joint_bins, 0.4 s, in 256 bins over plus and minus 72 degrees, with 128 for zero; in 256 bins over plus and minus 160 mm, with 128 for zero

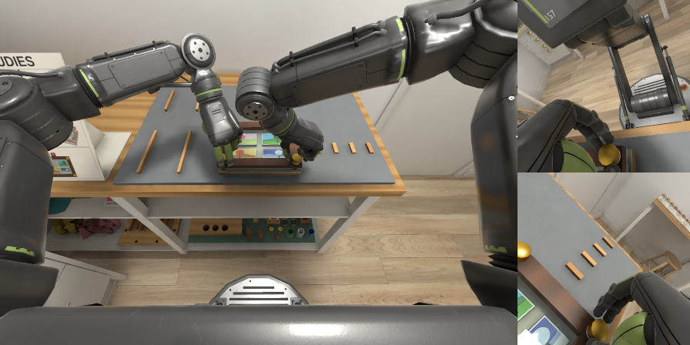R joints 115 11 -115 103 99 -102 161, 423 -99 75, 0 -1 -100, 21 -98 1, 25, tips 16 27 124, 24 66 125, 6 67 125, -10 42 56, -22 42 51. L joints 93 27 -92 80 129 -96 -98, 424 93 73, -1 0 -100, 89 45 0, 24, tips 16 -28 123, 24 -68 125, 5 -66 125, -10 -43 56, -22 -42 51. Torso joints 317. Base. Head 0 54. Camera 97 0 456, 59 0 -81, 0 -100 0

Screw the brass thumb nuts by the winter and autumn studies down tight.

135 146 124 160 90 154 77 73 128 128 128 128 128 128 128 128 128 128 128 130 128 128 128 134 153 121 159 121 179 193 77 128 130 129 128 128 128 129 126 128 128 130 131 127 128 130 129 128 128 128 128 128
